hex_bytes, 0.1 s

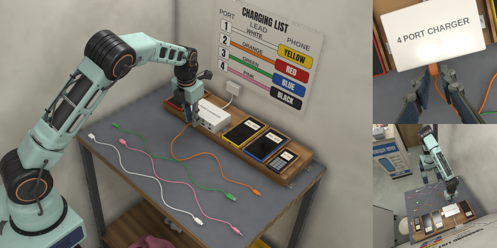R 36 919 1117, 12 98 12, 70 0 -71, 21. Base. Camera 1843, 1 65 76, 100 -2 0

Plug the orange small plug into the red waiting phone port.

7F981978E7F87FE838D90800800800
